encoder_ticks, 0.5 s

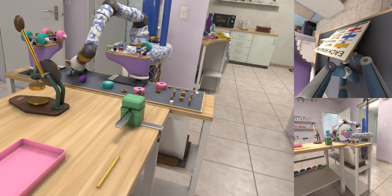R joints 14 71 14 68 -60 82 -35, 529 -233 812, -39 -68 -62, 31 54 -79, 25, tips 0 28 102, 15 8 148, -15 8 147. Torso joints 542. Base. Camera 1678 587 1246, -88 -26 -39, -32 94 10
2209,2853,2206,2825,1366,2978,1655,25,0,28,102,15,8,148,-15,8,147,542,0,0,2048

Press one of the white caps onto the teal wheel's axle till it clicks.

2209,2853,2206,2825,1366,2978,1655,8,0,28,102,0,5,142,-2,6,143,542,0,0,2048
